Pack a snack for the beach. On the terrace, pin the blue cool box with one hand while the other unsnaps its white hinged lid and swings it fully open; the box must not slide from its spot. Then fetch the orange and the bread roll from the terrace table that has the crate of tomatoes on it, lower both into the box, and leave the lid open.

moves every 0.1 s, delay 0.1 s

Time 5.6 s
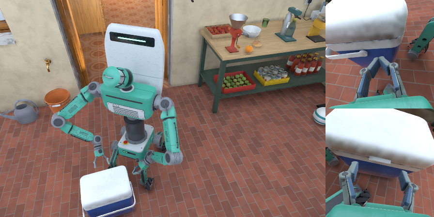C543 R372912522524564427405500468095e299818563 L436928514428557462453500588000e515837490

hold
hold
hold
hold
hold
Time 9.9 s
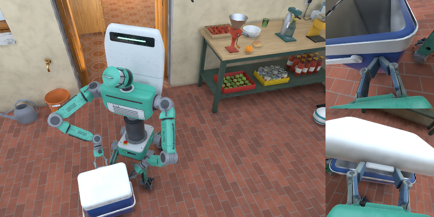C543 R376892509522566428405499470069e299804553 L429935509427557462453500588000e509840493

R513457472505499501500
R514459468505499501500
R515462465506499501500
R515466463507499501500
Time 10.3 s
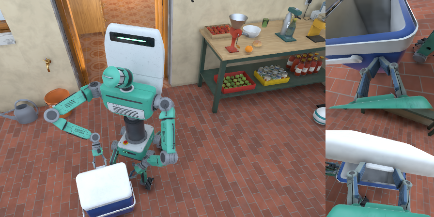C543 R380874498520571433404499470069e303785543 L429935509428557462453500588000e509840493

R516468460507499501500e529452476
R517472459506499501500e536455476 L497499500
R517475457506500501500e539458478
R518480456507500501500e543464479
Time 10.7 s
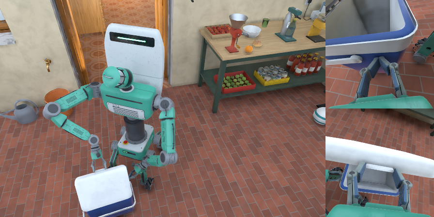C543 R385861481518578440405499469068e314764534 L428935509428557462453500588000e508840493

R518483455507500501500
R517488455506500501500
R517492454506500501500e557482482
R517496454506500501500e548499483 L498499500
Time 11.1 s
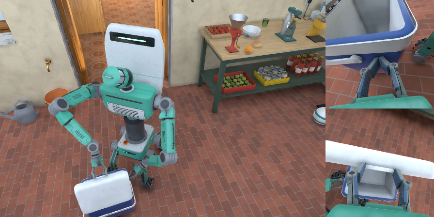C543 R393853460515585449405499469069e341747525 L428935509428557462453500588000e508840493

R517499454505500501500e528521484
R514502462504500500500e512532487
R511504470503500500500
R509505475502501500500
